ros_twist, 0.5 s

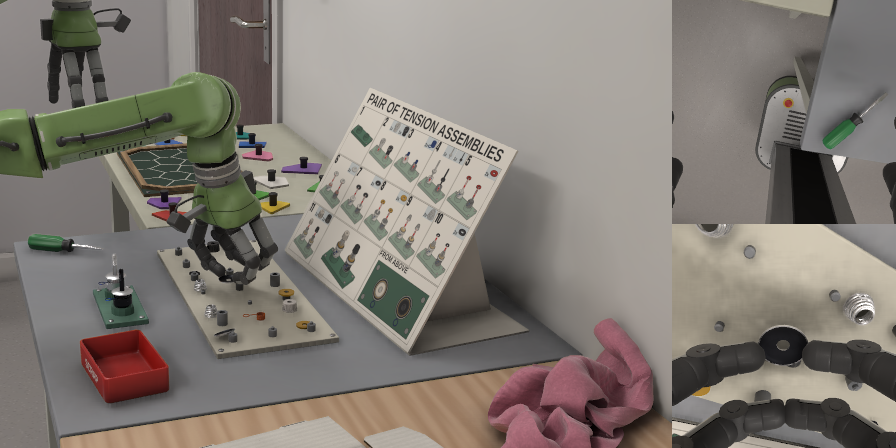R 550 -164 34, 20 13 -97, -53 85 0, 19, tips 18 -17 131, 18 18 131, -18 6 130, -18 -6 130. L 369 198 201, -1 0 -100, 20 -98 0, 126, tips 18 74 147, 18 -74 147, -18 -74 147, -18 74 147. Base. Camera 261 -1535 587, 28 90 -32, 96 -29 2

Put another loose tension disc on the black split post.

right_twist: {linear: {x: -0.176, y: -0.028, z: 0.071}, angular: {x: 0.00, y: -0.01, z: -0.30}}
right_gripper: {position: 0.004}
right_thumb: {thumb_x: 0.000, thumb_y: 0.000, thumb_z: 0.000}
right_index: {index_x: 0.000, index_y: -0.002, index_z: 0.000}
right_middle: {middle_x: 0.000, middle_y: 0.000, middle_z: 0.000}
right_ring: {ring_x: 0.000, ring_y: 0.000, ring_z: 0.000}
left_twist: {linear: {x: -0.001, y: 0.000, z: 0.000}, angular: {x: 0.00, y: 0.00, z: 0.00}}
left_gripper: {position: 0.126}
left_thumb: {thumb_x: 0.000, thumb_y: 0.000, thumb_z: 0.000}
left_index: {index_x: 0.000, index_y: 0.000, index_z: 0.000}
left_middle: {middle_x: 0.000, middle_y: 0.000, middle_z: 0.000}
left_ring: {ring_x: 0.000, ring_y: 0.000, ring_z: 0.000}
cmd_vel: {linear: {x: 0.000, y: 0.000}, angular: {z: 0.000}}
